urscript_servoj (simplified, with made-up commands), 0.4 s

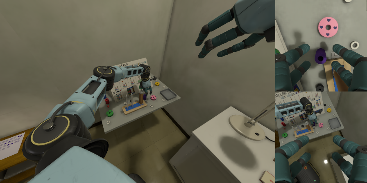R joints 131 19 -80 85 -69 76 -63, 447 75 532, 42 50 -76, 76 -65 0, 42, tips 19 -29 131, 19 29 131, -19 29 131, -19 -28 131. L joints 88 44 -105 52 -76 67 -117, 619 376 83, 15 -9 -98, -54 -84 0, 40, tips 19 28 131, 19 -28 131, -19 -29 131, -19 29 131. Torso joints 658. Base. Head 40 41. Camera 118 56 606, 57 49 -66, 65 -76 0
right: servoj([2.2837, 0.3298, -1.4044, 1.4804, -1.2050, 1.3267, -1.1064])
right: rq_move(159)
right: set_thumb([0.019, -0.029, 0.131])
right: set_index([0.019, 0.029, 0.131])
right: set_middle([-0.019, 0.029, 0.131])
right: set_ring([-0.019, -0.028, 0.131])
left: servoj([1.5348, 0.7628, -1.8374, 0.9045, -1.3272, 1.1635, -2.0374])
left: rq_move(163)
left: set_thumb([0.019, 0.028, 0.131])
left: set_index([0.019, -0.028, 0.131])
left: set_middle([-0.019, -0.029, 0.131])
left: set_ring([-0.019, 0.029, 0.131])
set_torso([0.658])
set_base([0.000, 0.000, 0.0000])
set_head([0.7060, 0.7202])

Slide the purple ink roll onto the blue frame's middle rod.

right: servoj([2.2842, 0.3303, -1.4042, 1.4815, -1.2050, 1.3267, -1.1056])
right: rq_move(160)
right: set_middle([-0.019, 0.028, 0.131])
right: set_ring([-0.019, -0.029, 0.131])
left: servoj([1.4586, 0.7168, -1.8321, 0.8275, -1.3205, 1.1134, -2.0710])
left: set_thumb([0.019, 0.029, 0.131])
left: set_ring([-0.019, 0.028, 0.131])
